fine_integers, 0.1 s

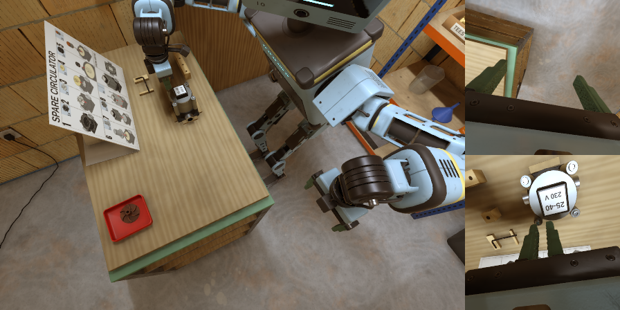R 512 -138 172, 0 -1 -100, 7 100 -1, 14. L 307 463 232, 0 0 -100, 0 100 0, 110. Base. Camera 589 470 838, -21 -36 -91, -89 46 3
51162,-13758,17209,-1062,-31360,121,1374,30675,46325,23151,3,31401,1,11000,0,0,0

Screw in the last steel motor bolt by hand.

51269,-14798,16909,-1189,-31350,106,1674,30676,46306,23134,3,31399,5,11000,0,0,0
